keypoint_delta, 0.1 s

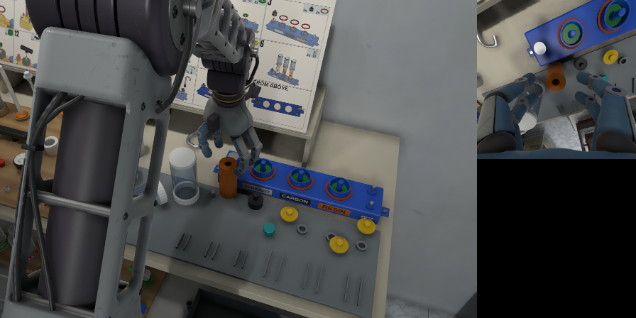R -9 619 610, 0 100 0, 78 0 -62, 63, tips 18 -40 147, 18 39 146, -18 40 146, -18 -40 146. Camera 748, 1 72 70, 100 -2 0

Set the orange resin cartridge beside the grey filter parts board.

R501507501505501496493501504t500505500i500495500m500495500r500505500
